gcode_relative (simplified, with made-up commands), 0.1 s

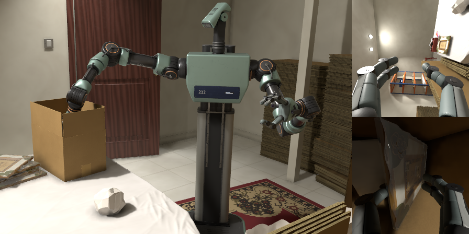R 381 -705 147, -25 -33 -91, -56 -72 41, 54, tips 0 -38 145, 12 34 147, -12 32 147. L 717 159 391, 63 -78 2, 1 -1 -100, 50, tips 0 34 146, 12 -33 146, -12 -33 147. Camera 2016 -19 679, -97 -10 -24, -11 99 3

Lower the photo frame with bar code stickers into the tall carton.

T1 G91 G1 X2.3 Y3.5 Z-8.9 A1.0 B-0.6 C0.1 S110.1
T1 M100 (thumb) 0.0 -7.7 -1.5
T1 M100 (index) 0.0 3.0 0.0
T1 M100 (middle) 0.0 3.6 0.1
